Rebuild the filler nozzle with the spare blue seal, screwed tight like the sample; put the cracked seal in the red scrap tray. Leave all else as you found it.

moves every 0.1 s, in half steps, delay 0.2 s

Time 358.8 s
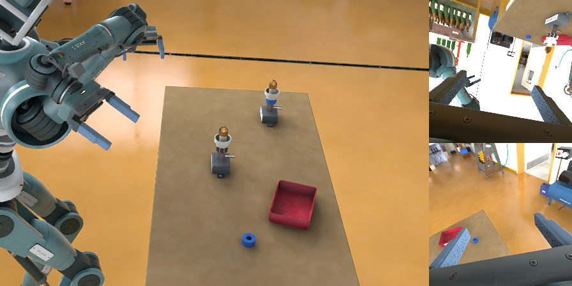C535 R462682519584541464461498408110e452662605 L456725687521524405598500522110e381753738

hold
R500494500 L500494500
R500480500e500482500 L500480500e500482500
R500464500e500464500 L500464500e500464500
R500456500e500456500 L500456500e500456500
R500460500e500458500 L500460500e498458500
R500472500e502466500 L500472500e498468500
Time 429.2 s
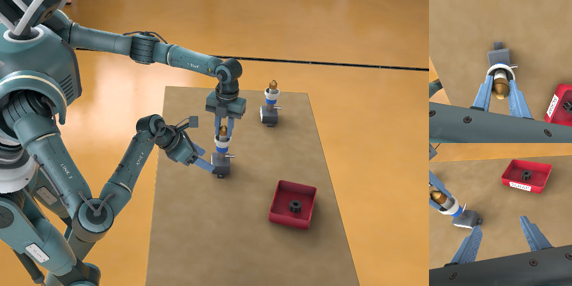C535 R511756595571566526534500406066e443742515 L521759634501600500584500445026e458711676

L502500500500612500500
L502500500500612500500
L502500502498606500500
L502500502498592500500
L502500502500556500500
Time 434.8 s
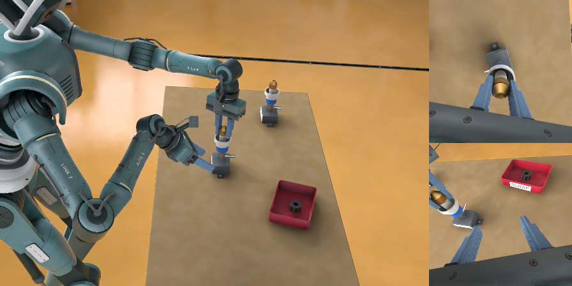C535 R511756595571566526534500406066e443742515 L521760634501600500428500569026e458715674

L498500500500614500500
L498500500500614500500
L498500502498614500500
L498500502498614500500
L498500502498614500500
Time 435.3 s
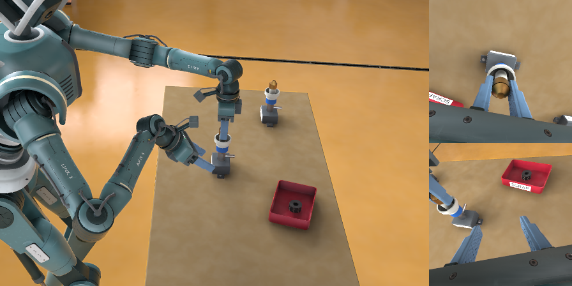C535 R511756595571566526534500406066e443742515 L521760634500600500524499597026e458713674

L498500502498614500500
L498500502498614500500
L500500502498612500500
L500500502498614500500
L499500504498614500500e499504506
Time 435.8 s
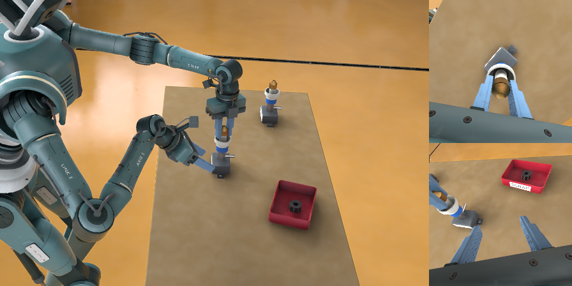C535 R511756595571566526534500406066e443742515 L521760634501600501596499529026e458711675

L499500504498614500500
L499500504498614500500
L500500502498612500500
L502500502498612500500
L502500502498614500500
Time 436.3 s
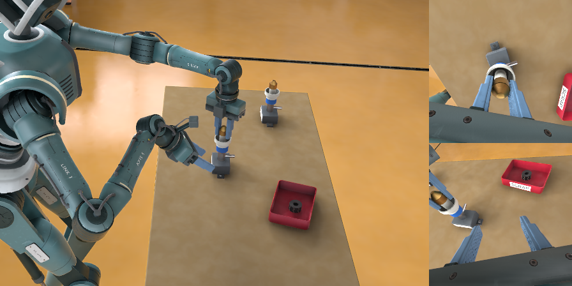C535 R511756595571566526534500406066e443742515 L521760634501600501573500432026e458711676

L502500502498614500500
L502500502498610500500
L502500502498604500500
L502500502498578500500
L502500500498538500500
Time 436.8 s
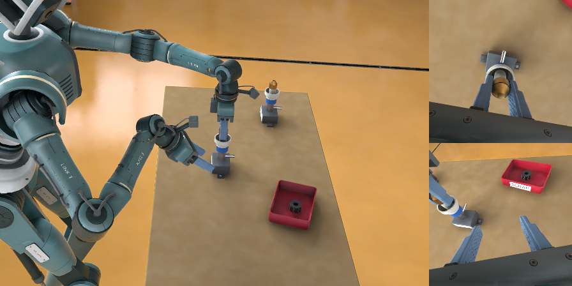C535 R511756595571566526534500406066e443742515 L521760634501600501473501404026e458709676

hold
hold
L502500500498500500510
L502500500498500500508
hold
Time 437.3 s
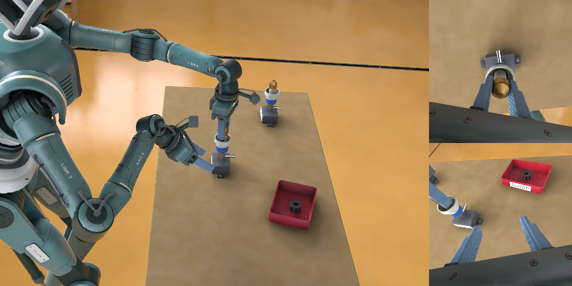C535 R511756595571566526534500406066e443742515 L521760634501600501464501407031e458709676

hold
L500500500500492500504
L500500500500456500500
L500500500500418500500
L500500500500396502500
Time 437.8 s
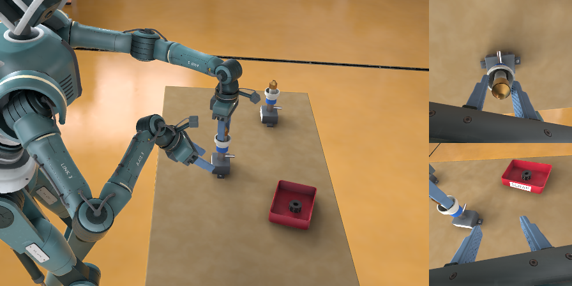C535 R511756595571566526534500406066e443742515 L521760634501600500476500403038e458709677

L500500500500390502500e497512495
L498500500500386500500
L498500500500386500500
L500500500500386500500
L500500498500386502500
